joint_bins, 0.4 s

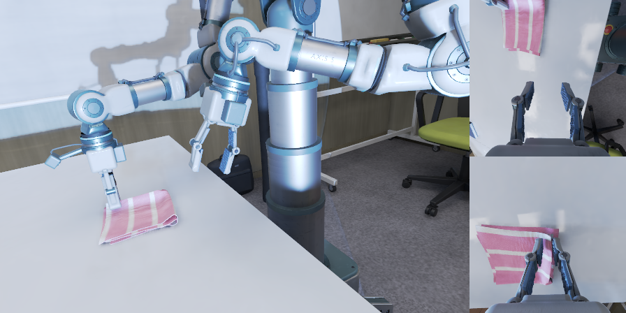R joints 17 -12 -11 69 -8 -87 16, 455 -72 26, 1 0 -100, -3 -100 0, 17. L joints -17 18 -31 131 -1 -87 -55, 274 119 131, 34 -10 -94, -94 0 -34, 50. Torso joints 491. Base. Camera 435 599 334, -37 -86 -36, -90 43 -10

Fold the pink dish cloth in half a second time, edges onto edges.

127 128 126 137 128 120 125 55 128 128 128 128 128 128 128 133 128 128 128 128
